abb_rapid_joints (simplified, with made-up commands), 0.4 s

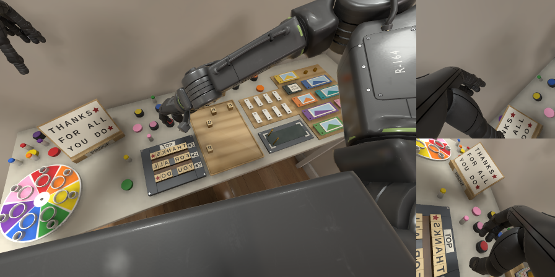R joints 106 26 -117 123 56 -42 63, 415 29 165, 0 0 -100, 61 79 0, 32, tips 13 17 104, 20 62 105, 5 62 105, -9 34 56, -18 33 50. L joints 148 62 -125 117 92 -72 51, 482 260 393, 0 0 -100, -100 0 0, 81, tips 13 10 103, 18 -89 104, 3 -90 105, -11 -90 102, -24 -88 86. Torso joints 734. Base. Head -13 61. Camera 117 -13 586, 47 -10 -88, -22 -98 0
T_ROB_R: MoveAbsJ [106.1,26.4,-117.0,123.4,55.6,-42.1,63.1], v10, fine, tool0;
T_ROB_R: g_MoveTo 32.0;
T_ROB_R: Set_thumb [12.7,17.2,104.5];
T_ROB_R: Set_index [20.0,61.7,105.4];
T_ROB_R: Set_middle [5.4,61.9,105.4];
T_ROB_R: Set_ring [-8.6,34.1,55.6];
T_ROB_R: Set_little [-18.2,32.7,49.9];
T_ROB_L: MoveAbsJ [148.5,61.9,-124.9,116.7,92.0,-71.5,51.4], v10, fine, tool0;
T_ROB_L: g_MoveTo 80.6;
T_ROB_L: Set_thumb [12.6,10.3,103.3];
T_ROB_L: Set_index [17.7,-89.1,104.2];
T_ROB_L: Set_middle [3.3,-89.6,105.2];
T_ROB_L: Set_ring [-10.6,-90.1,102.1];
T_ROB_L: Set_little [-23.7,-87.9,85.7];
Set_torso [734.0];
Set_base [0.0,0.0,0.0];
Set_head [-12.5,61.3];

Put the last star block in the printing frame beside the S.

Stop;
